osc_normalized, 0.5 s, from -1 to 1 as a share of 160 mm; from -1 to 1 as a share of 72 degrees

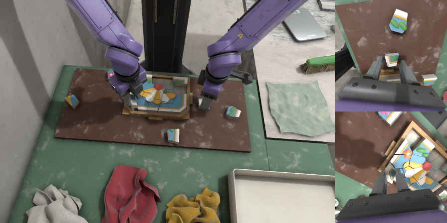R 478 -76 75, 0 0 -100, -71 70 0, 27. L 449 172 60, 0 0 -100, 96 -29 0, 49. Camera 859 32 704, -48 1 -88, -6 100 5

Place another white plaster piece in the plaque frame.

[-0.006, 0.001, -0.074, 0.000, 0.000, 0.000, 0.62, 0.000, 0.006, -0.094, 0.000, 0.000, 0.000, -0.04]
